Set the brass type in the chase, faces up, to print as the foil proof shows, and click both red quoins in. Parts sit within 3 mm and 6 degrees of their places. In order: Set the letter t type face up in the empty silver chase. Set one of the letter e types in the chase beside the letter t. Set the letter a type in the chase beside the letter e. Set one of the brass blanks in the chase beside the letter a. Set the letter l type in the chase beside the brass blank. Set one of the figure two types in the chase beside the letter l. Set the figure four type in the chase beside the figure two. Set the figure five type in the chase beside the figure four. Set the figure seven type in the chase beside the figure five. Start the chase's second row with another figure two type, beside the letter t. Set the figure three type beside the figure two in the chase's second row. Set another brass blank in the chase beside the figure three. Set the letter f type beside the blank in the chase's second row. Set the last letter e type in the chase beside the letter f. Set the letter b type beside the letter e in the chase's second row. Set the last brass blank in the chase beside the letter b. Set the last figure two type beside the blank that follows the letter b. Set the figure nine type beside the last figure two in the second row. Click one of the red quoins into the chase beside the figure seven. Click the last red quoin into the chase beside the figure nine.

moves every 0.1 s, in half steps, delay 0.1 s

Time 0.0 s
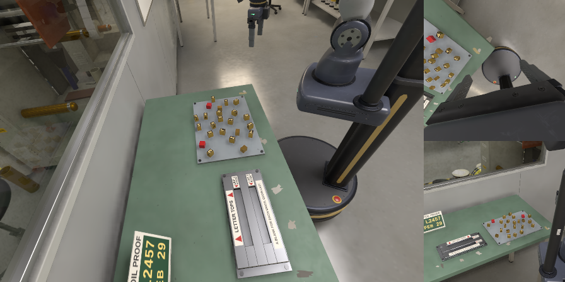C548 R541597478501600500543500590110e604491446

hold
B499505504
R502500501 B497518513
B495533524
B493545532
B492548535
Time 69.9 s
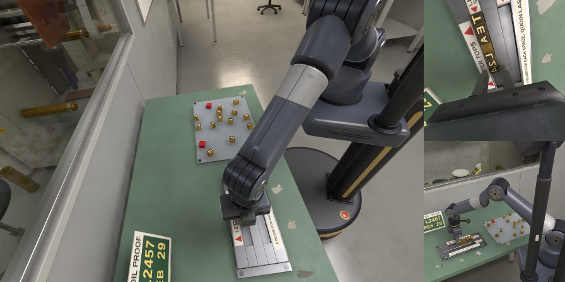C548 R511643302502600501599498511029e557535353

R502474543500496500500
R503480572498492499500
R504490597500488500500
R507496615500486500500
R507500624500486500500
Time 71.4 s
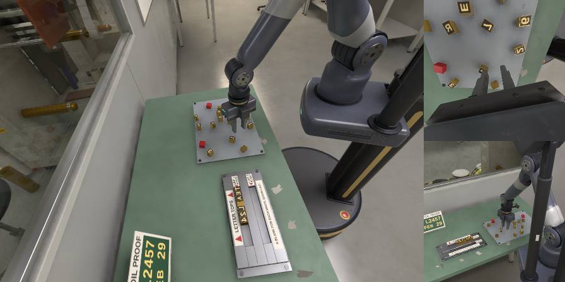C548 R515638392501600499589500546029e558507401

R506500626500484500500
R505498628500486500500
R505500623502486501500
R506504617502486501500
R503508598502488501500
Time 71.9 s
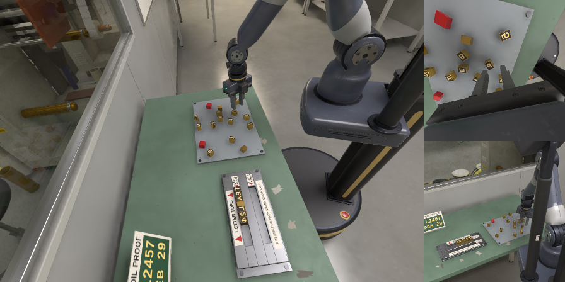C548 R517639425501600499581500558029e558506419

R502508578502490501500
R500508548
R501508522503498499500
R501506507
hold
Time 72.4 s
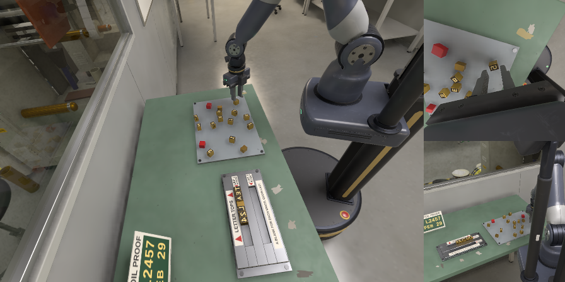C548 R517641437501600500578499562029e557508426

R500500500
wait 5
R503500499
hold
hold
hold
R502508501
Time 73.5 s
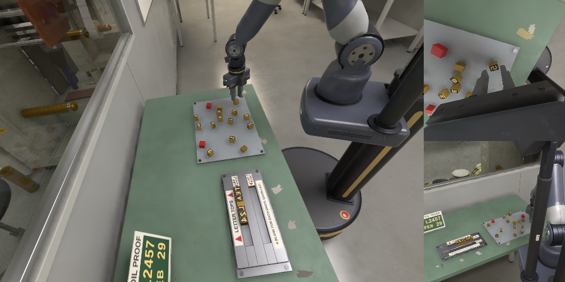C548 R517642437501600500578499562029e556508426

R502516501
R502518501
R502516501
R502514501
R502508501
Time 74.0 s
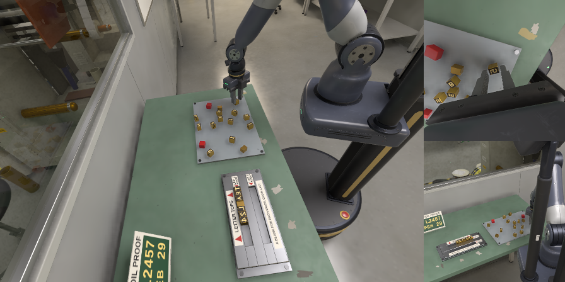C548 R517646437501600500578499562029e553511427

R500502500
R500500500
R500500500500500500471
hold
R502498501
hold
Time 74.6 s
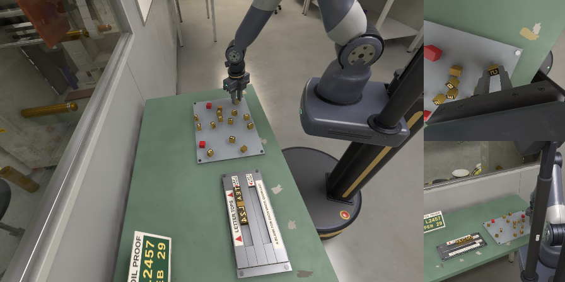C548 R517647437501600500578499562021e553511427

hold
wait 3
R502492501
R502482501
R503472499
R502464495
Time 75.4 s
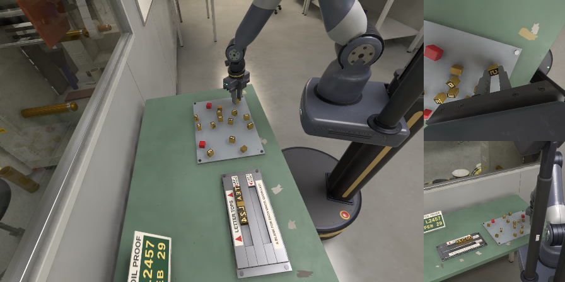C548 R517644437501600500578499562020e555509426

R501462478500502500500
R500468456500504500500
R499478425500508500500
R499490401498512499500
R496496384498514499500
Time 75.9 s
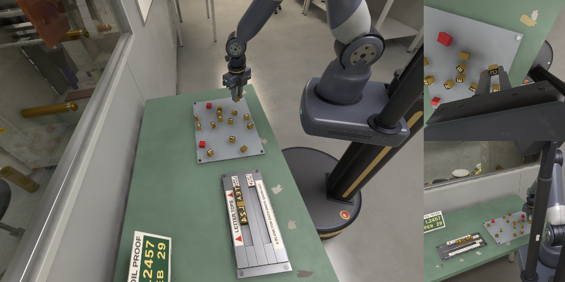C548 R517637427501600501580499559020e560505420

R496498373499514502500
R497498371499514502500
R497500371498516499500
R495500370498516499500
R496498369498516499500
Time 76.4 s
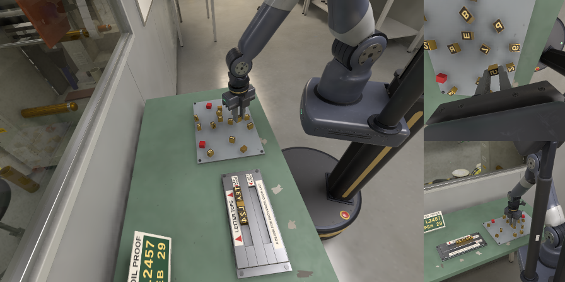C548 R515636390501600501589498547020e559506398

R496498369497516501500
R497500371497514501500
R495498370498514499500
R495498370498516499500
R495498370498516499500
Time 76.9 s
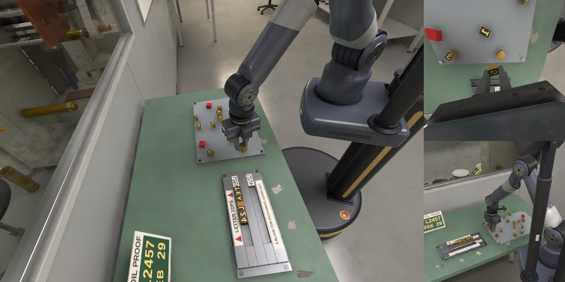C548 R514636358501600501594499535020e559510383

R497498371500516500500
R495498370500514500500
R495498370497514501500
R497500376497514501500
R497504382500514500500
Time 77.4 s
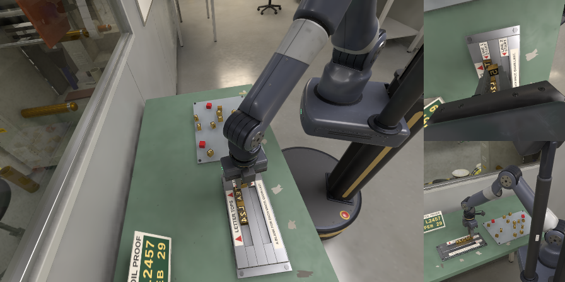C548 R513637319502600500598498520020e559524362

R497508400500512500500
R498510422498510499500
R498508455
R498508479
R501504494499500502500
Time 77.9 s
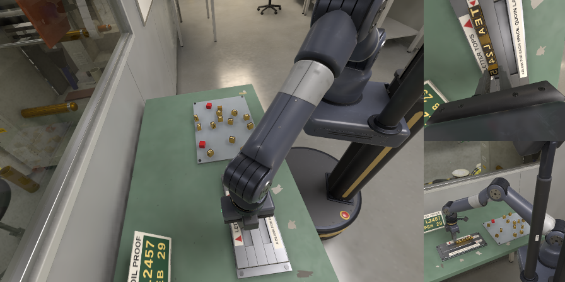C548 R512639298502600501599498511020e558534352

R502502501
hold
R499498502
hold
hold
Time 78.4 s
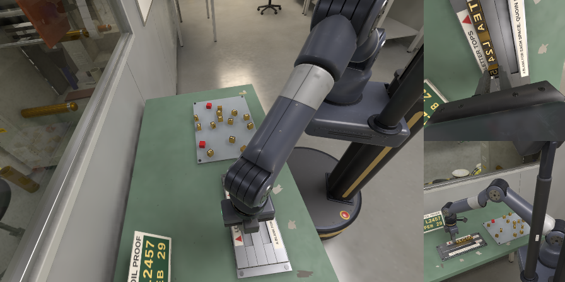C548 R512640297501600500599498511020e558535352

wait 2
R502506501
R502514501
R501518503
R501516503
R501516503
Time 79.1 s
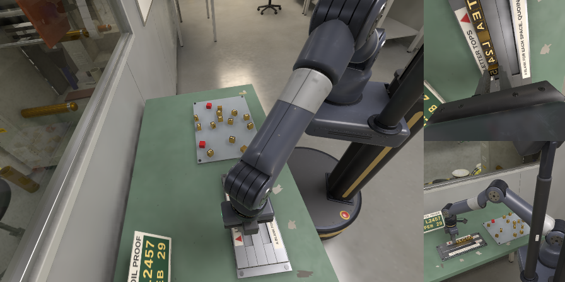C548 R512643297501600500599499511020e558537351

R501512503
R501510503
R500510504
R499508506
R501504507
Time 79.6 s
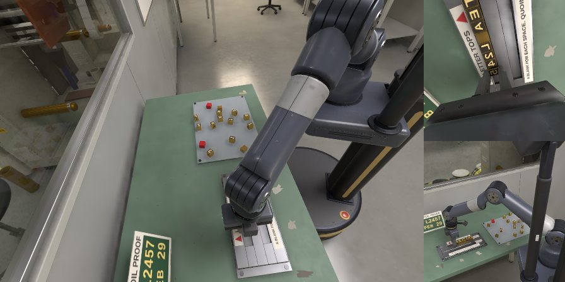C548 R512647297502600500599498511020e557539350

hold
R500502504
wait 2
R501500503500500500510
R502500501500500500509
hold
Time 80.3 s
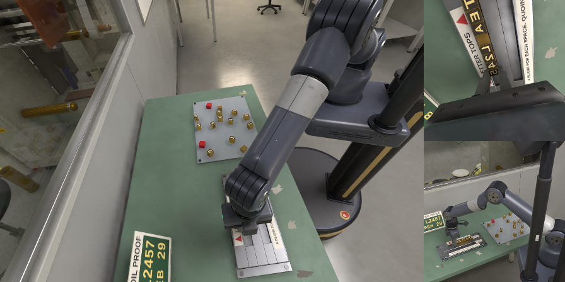C548 R512647298501600500599499511021e557538350

R502496501
R502492501
R502486501
R501476503
R501468507500498500500
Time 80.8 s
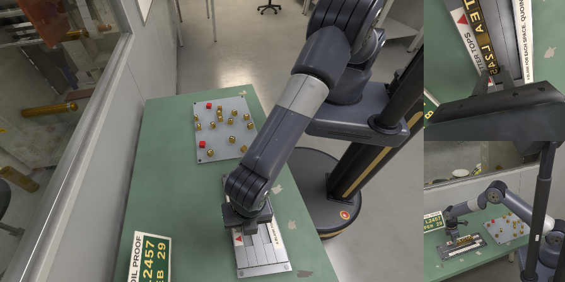C548 R512646298501600500599498511029e557538351

R500468520500488500500
R500474539500474500500
R499482565500454500500
R497490589498438499500
R496496604497428501500
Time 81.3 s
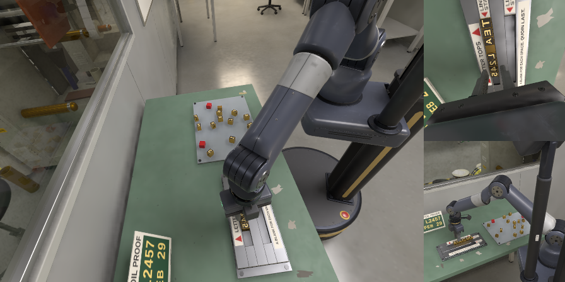C548 R511639309502600500593498537029e558527359

R498498611499424502500
R499498614500420500500
R497500613500420500500
R497500613499420502500
R497498613501420503500
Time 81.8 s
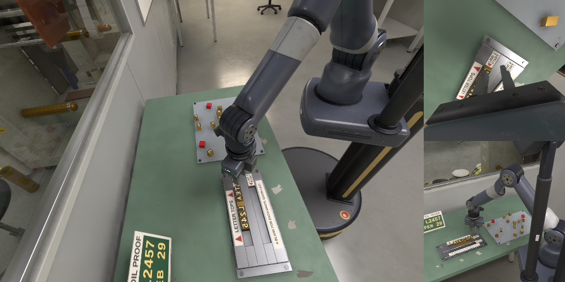C548 R510639339501600499545500589029e557516375

R498498616502418501500
R497500613502420501500
R497500613500420500500
R499498614500420500500
R498498616502418501500
